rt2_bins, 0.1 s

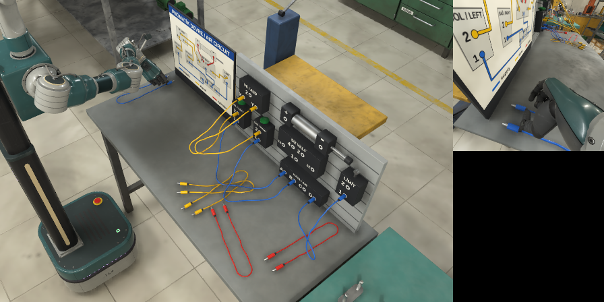R 601 104 31, 52 -3 -86, -5 -100 1, 10, tips 17 29 106, 18 65 107, 7 43 74, -10 41 66, -22 39 60. Base. Camera -133 -1315 1277, 41 53 -74, 79 -61 0

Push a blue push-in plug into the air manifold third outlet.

0 128 128 126 128 128 128 228 128 128 128 128 128 128 128 128 128 128 128 128 128 128 128 128 128 128
